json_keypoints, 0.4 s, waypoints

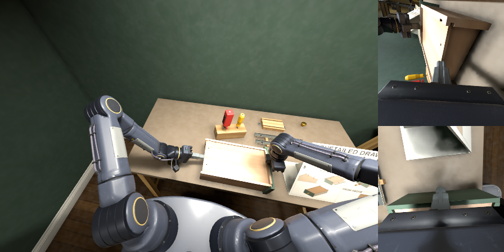R 405 -366 881, -1 -26 -97, -100 3 0, 0. L 402 4 885, 19 -92 -34, -7 33 -94, 0. Base. Camera 48 12 1582, 62 11 -78, 17 -99 0
{"right": {"points": [405.9, -335.0, 997.3, 414.8, -366.2, 881.3, 394.8, -365.7, 881.4]}, "left": {"points": [379.0, 114.7, 926.0, 401.0, 7.4, 876.1, 402.4, 0.8, 894.9]}, "base": [0.0, 0.0, 0.000]}

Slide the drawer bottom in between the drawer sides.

{"right": {"points": [405.8, -334.1, 997.0, 414.9, -365.3, 881.0, 394.4, -364.8, 881.1]}, "left": {"points": [378.6, 106.9, 925.8, 400.6, -0.4, 875.9, 402.0, -7.0, 894.7]}}
